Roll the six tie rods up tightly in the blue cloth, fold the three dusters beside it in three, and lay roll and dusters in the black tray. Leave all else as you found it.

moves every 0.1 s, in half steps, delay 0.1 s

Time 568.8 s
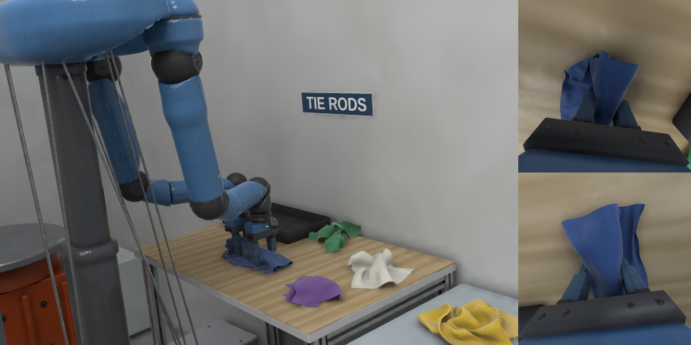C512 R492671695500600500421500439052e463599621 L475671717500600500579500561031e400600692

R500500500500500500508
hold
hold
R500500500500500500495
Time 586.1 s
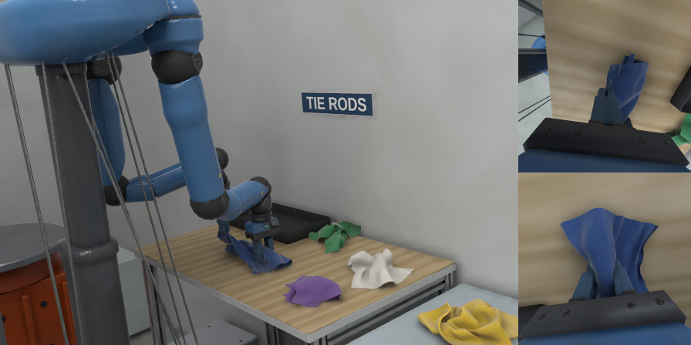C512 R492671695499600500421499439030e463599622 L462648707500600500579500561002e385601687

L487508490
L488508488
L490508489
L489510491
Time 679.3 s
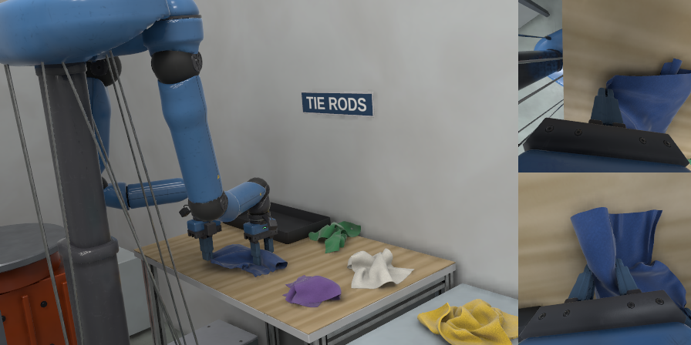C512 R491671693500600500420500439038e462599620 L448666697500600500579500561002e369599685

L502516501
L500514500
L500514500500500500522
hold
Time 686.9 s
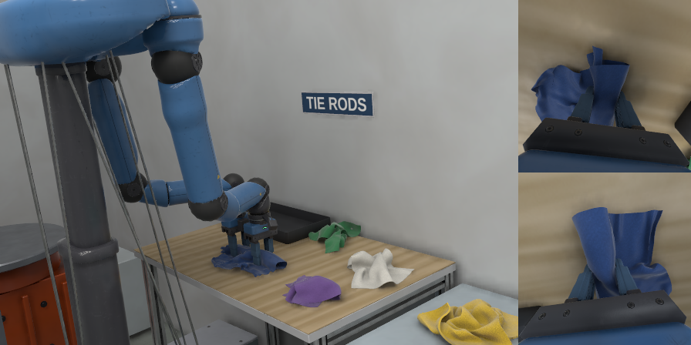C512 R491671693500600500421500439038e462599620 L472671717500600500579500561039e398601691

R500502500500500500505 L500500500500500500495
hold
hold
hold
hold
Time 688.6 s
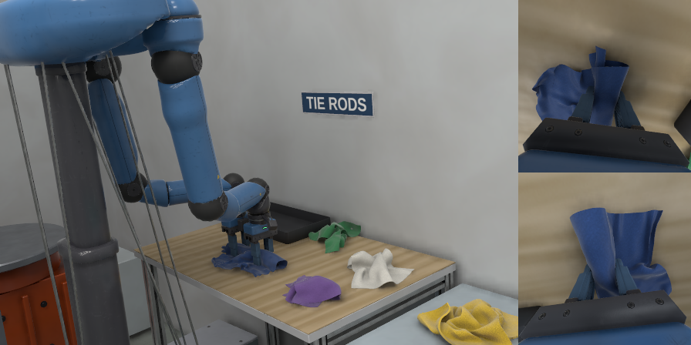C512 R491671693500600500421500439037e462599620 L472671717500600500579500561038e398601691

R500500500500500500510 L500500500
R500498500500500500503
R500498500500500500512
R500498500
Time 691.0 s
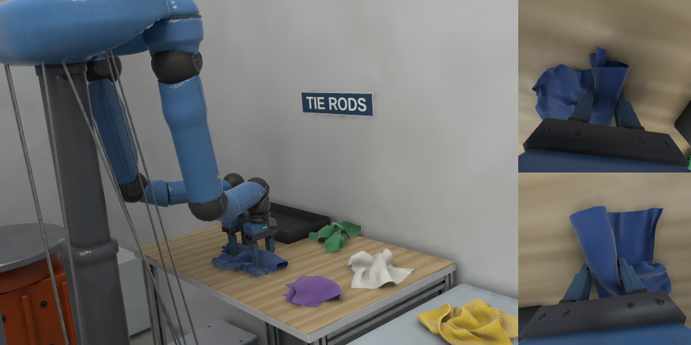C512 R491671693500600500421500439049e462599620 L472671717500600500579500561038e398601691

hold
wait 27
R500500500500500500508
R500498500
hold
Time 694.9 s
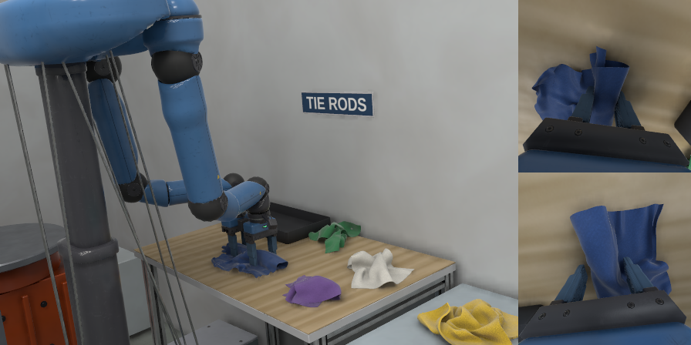C512 R491670693500600500421500439066e462599620 L472671717500600500579500561038e398601691

R502460496
R501458498500500500496
R499460493
R493466486500500500495
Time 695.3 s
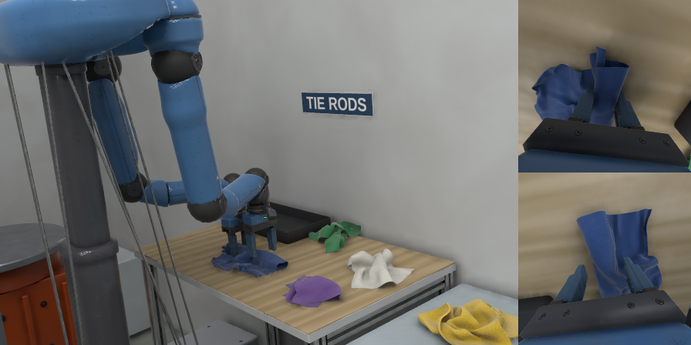C512 R491662693500600500421500439066e461600618 L472671717500600500579500561038e398601691

R484478473500500500495
R473492462
R470498458500500500495
R471502461
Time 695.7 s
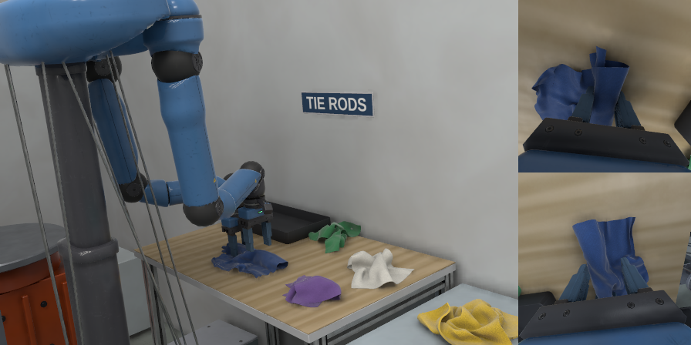C512 R488657687500600500421501439057e459601612 L472671717500600500579500561038e398601691

R475512467499500502495
R481522478
R488528488500500500495
R492526492
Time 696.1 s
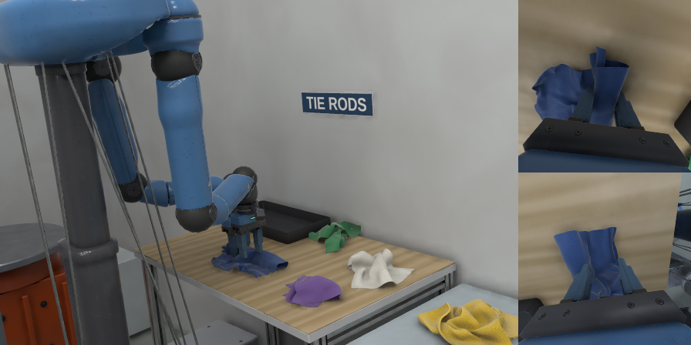C512 R482659680500600500421500439047e456601604 L472671717500600500579500561038e398601691

R495516496500500500495
hold
R500500500500500500495
hold
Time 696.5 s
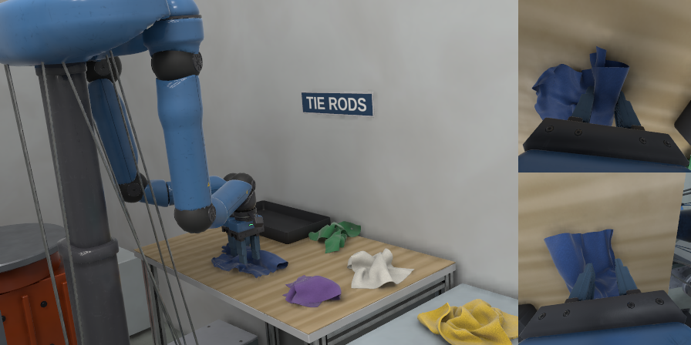C512 R481663679500600500421500439037e455601603 L472671717500600500579500561038e398601691

R500500500500500500495
hold
hold
hold
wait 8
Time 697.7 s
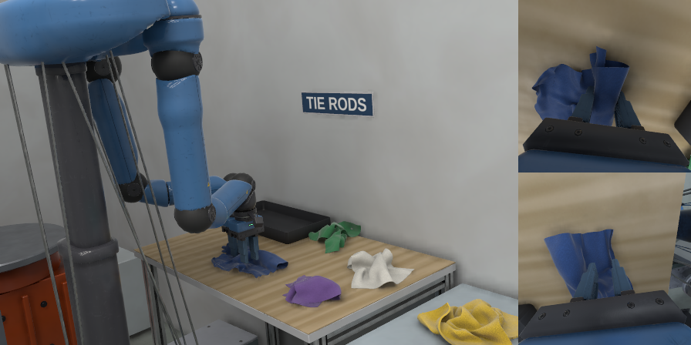C512 R481663679500600500421500439027e455601603 L472671717500600500579500561038e398601691

hold
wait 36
R495506498
R489514495
R487518494
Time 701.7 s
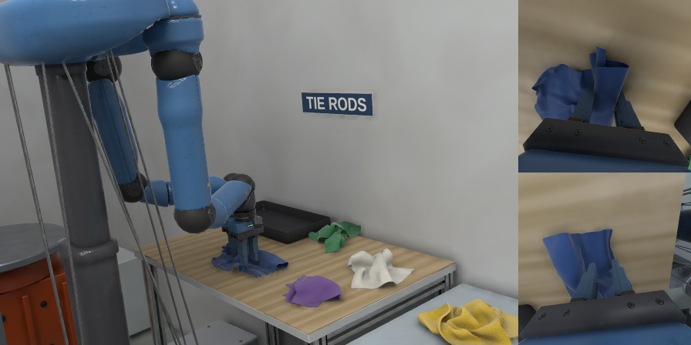C512 R480664678500600500421500439027e455601603 L472671717500600500579500561038e398601691

R487518494
R489516495
R493516497
R496514498
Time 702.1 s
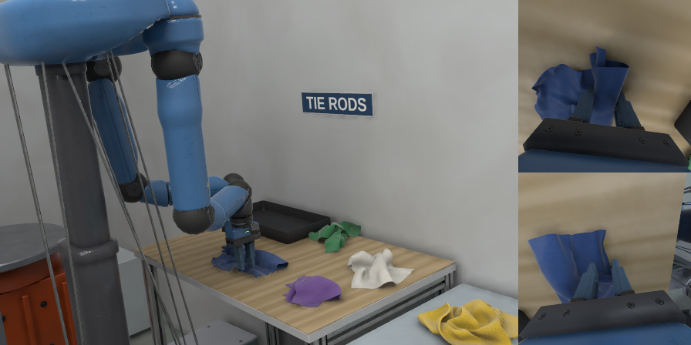C512 R478668677500600500421500439027e455601601 L472671717500600500579500561038e398601691

R498510499
R498510499
R498512499
R500512500
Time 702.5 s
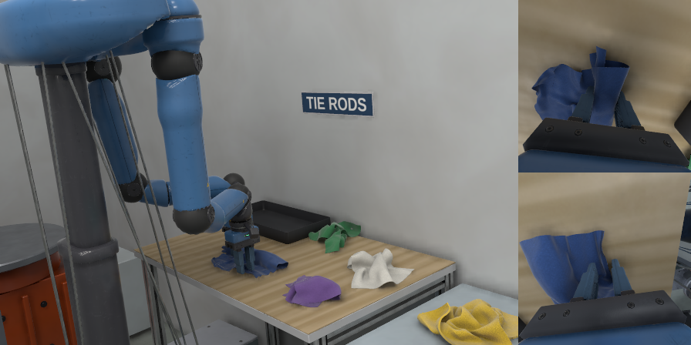C512 R477671677500600500421500439027e455601601 L472671717500600500579500561038e398601691

R502510501500500500496
hold
R502506501500500500495
R504506502
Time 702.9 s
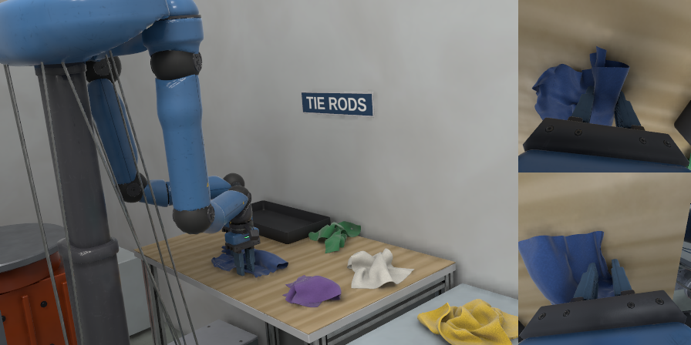C512 R478672677500600501421501439023e455601601 L472671717500600500579500561038e398601691

R504506502499500502495
R504506502
R502506501497500501495
R504506502
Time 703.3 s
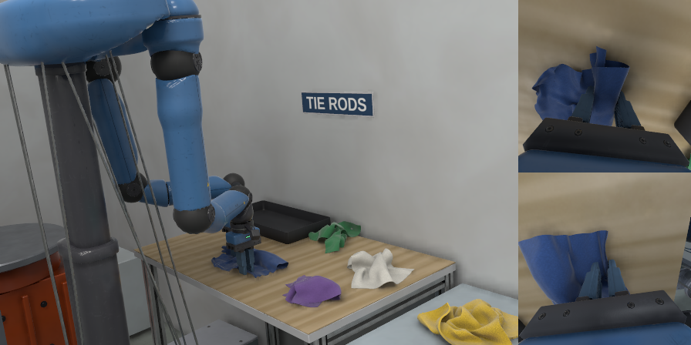C512 R478672678500600501421501439012e455601602 L472671717500600500579500561038e398601691

R504506502500500500497
R504506502
R504506502499500502497
hold
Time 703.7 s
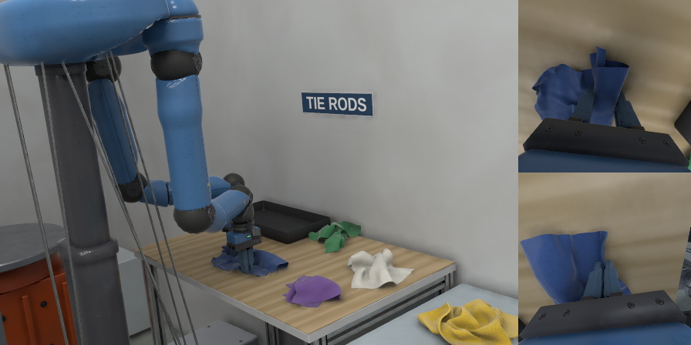C512 R479672678500600500421500439003e455601603 L472671717500600500579500561038e398601691

R504506502
R504506502
R505506502500500500497
hold
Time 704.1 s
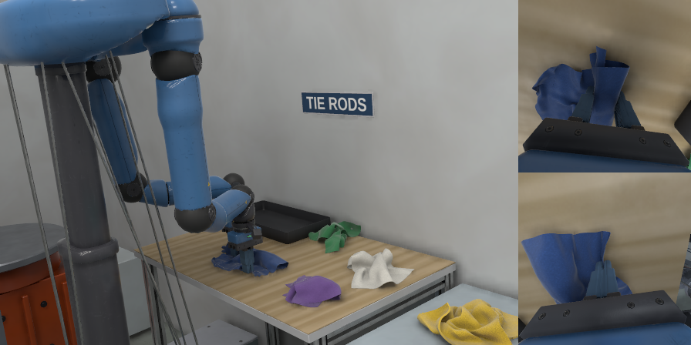C512 R479672679500600500421500439002e455601604 L472671717500600500579500561038e398601691

hold
R501506498500500500505
hold
hold
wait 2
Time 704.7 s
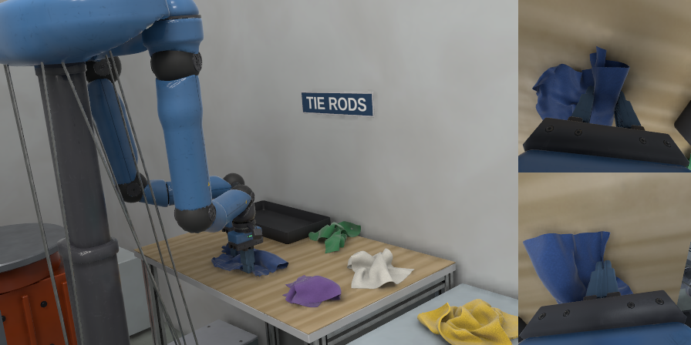C512 R480672679500600500421500439002e455601604 L472671717500600500579500561038e398601691

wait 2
R502494501
R504482502
R505472502
R504470502
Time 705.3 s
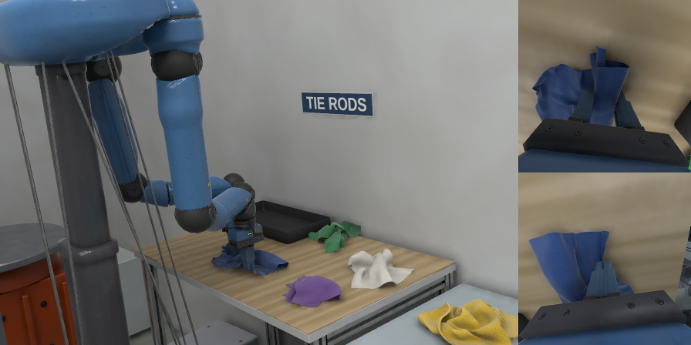C512 R480669679500600500421500439002e455601604 L472671717500600500579500561038e398601691

R503470503
R503470503
R503470503
R503472503
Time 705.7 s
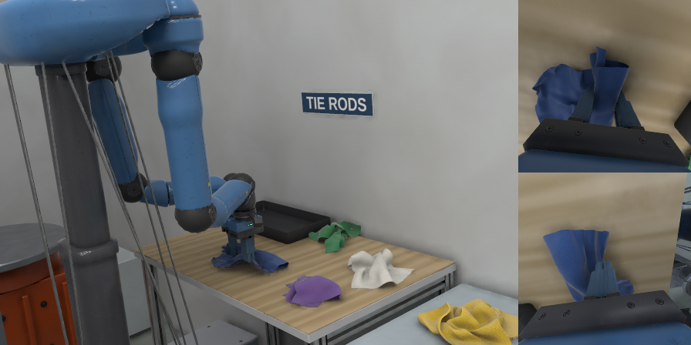C512 R481663680500600500421500439002e456601604 L472671717500600500579500561038e398601691

R502472501
R502470501
R502472501
R501472503
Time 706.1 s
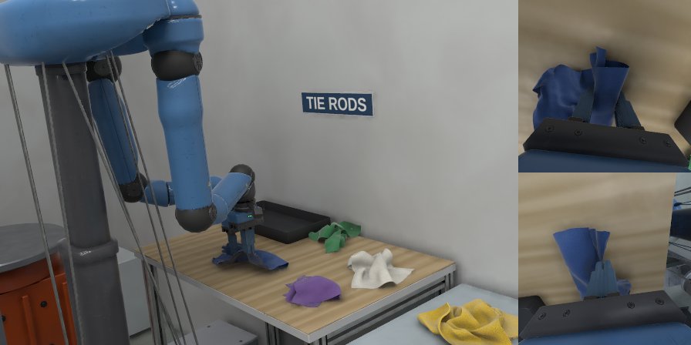C512 R481656680500600500421500439002e456601604 L472671717500600500579500561038e398601691

R501472503
R498472499
R494476495
R486484492
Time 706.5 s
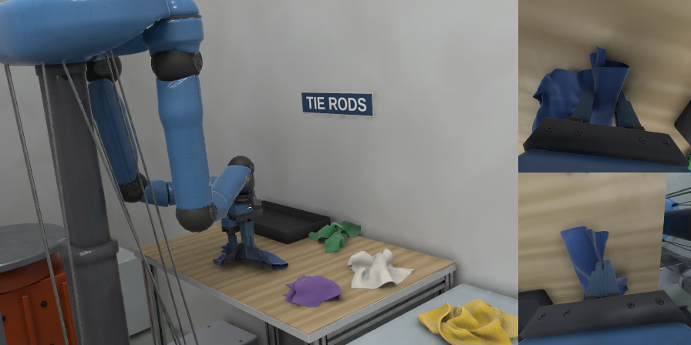C512 R481650680500600500421500439002e456601605 L472671717500600500579500561038e398601691

R482492487
R481498485
R482504487
R483506488
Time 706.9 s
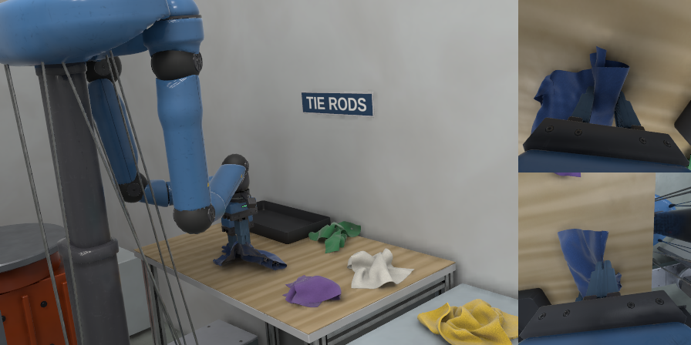C512 R478648678500600500421500439002e455601602 L472671717500600500579500561038e398601691

R485508489
R486508492
R488508492
R488510492
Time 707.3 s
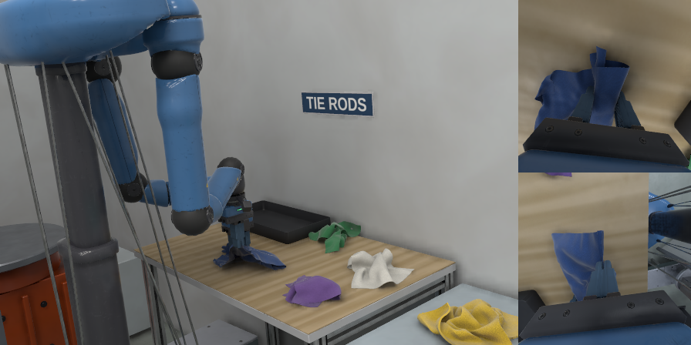C512 R474650675500600500421500439002e454601599 L472671717500600500579500561038e398601691

R488510492
R490510493
hold
hold
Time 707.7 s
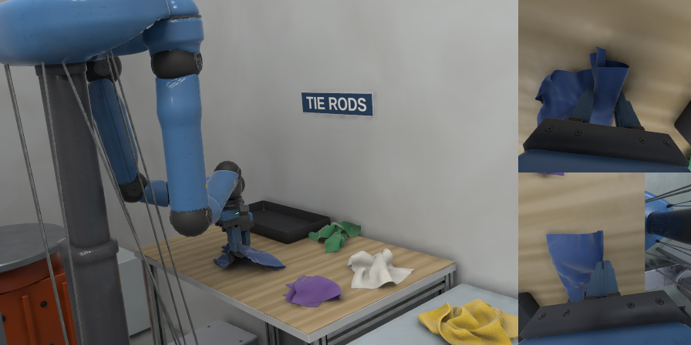C512 R472652674500600500421500439002e454601596 L472671717500600500579500561038e398601691

hold
hold
hold
hold
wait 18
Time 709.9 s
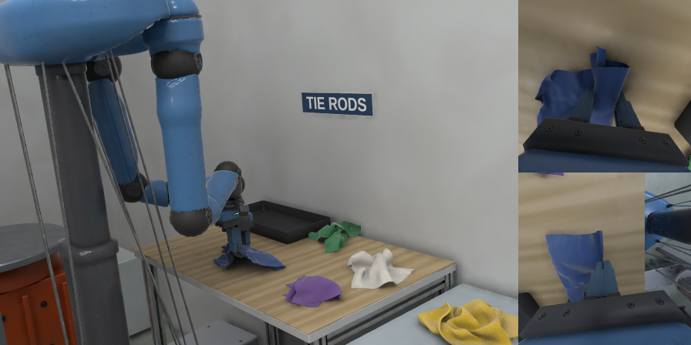C512 R472652674500600500421500439002e454601596 L472671717500600500579500561038e398601691

hold
hold
hold
hold
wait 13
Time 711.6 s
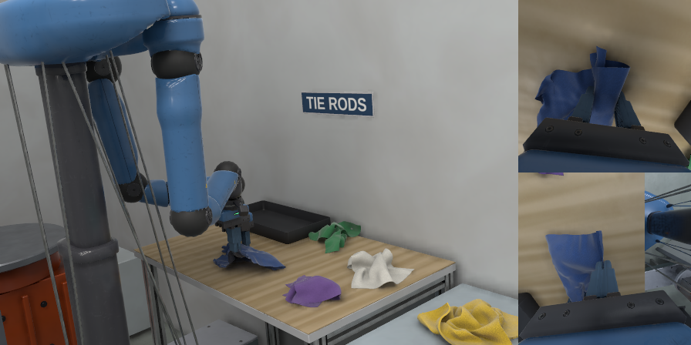C512 R472652674500600500421500439002e454601596 L472671717500600500579500561038e398601691

hold
hold
hold
hold
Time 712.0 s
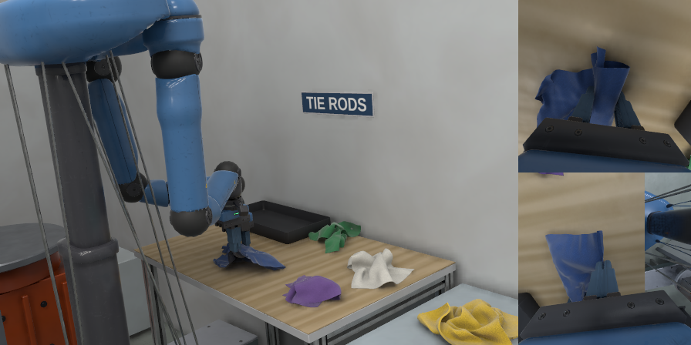C512 R472652674500600500421500439002e454601596 L472671717500600500579500561038e398601691

hold
hold
hold
hold
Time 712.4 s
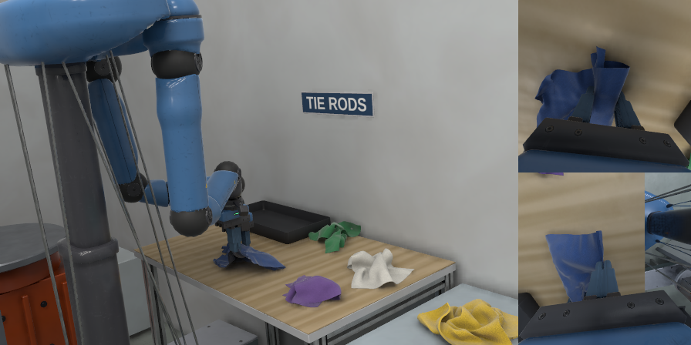C512 R472652674500600500421500439002e454601596 L472671717500600500579500561038e398601691

hold
hold
hold
R496502498
R494504495
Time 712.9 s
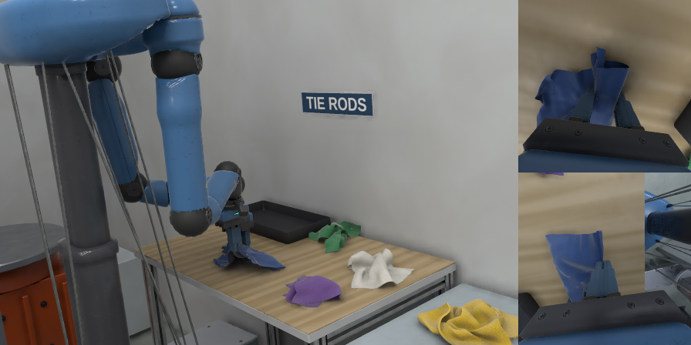C512 R472652674500600500421500439002e454601596 L472671717500600500579500561038e398601691

R492506494
R491506496
R491506496
R492504494
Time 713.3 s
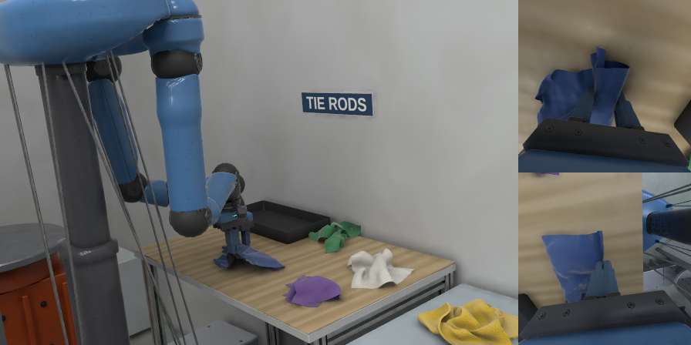C512 R470654673500600500421500439002e453601595 L472671717500600500579500561038e398601691

R492504494
R493504497
hold
R498500499
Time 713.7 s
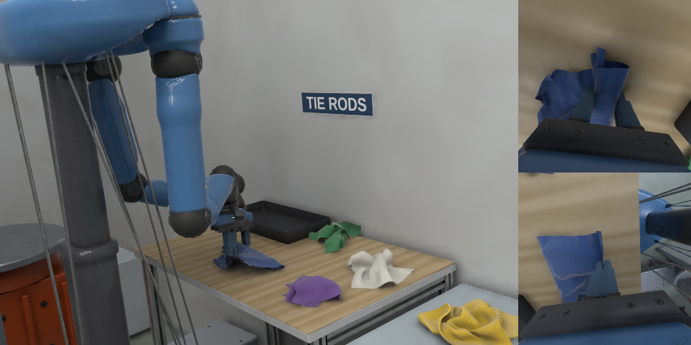C512 R469655672500600500421500439002e453601593 L472671717500600500579500561038e398601691

hold
hold
R500500500
hold
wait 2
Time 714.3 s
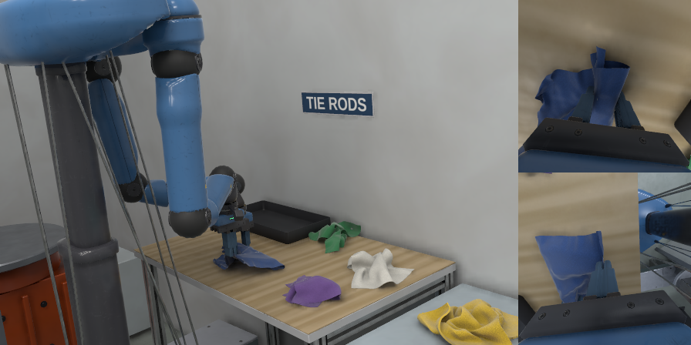C512 R468655672500600500421500439002e453601593 L472671717500600500579500561038e398601691

hold
hold
hold
hold
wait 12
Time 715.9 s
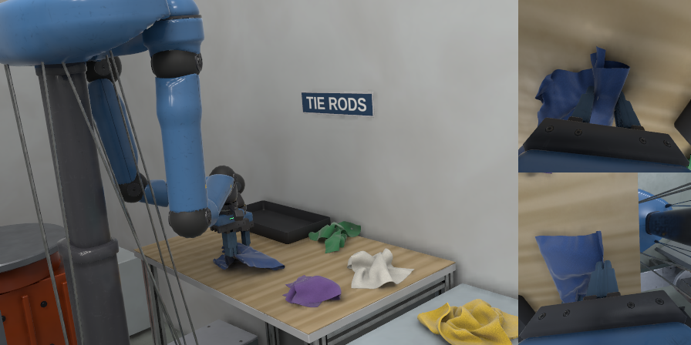C512 R468655672500600500421500439002e453601593 L472671717500600500579500561038e398601691

hold
hold
hold
hold
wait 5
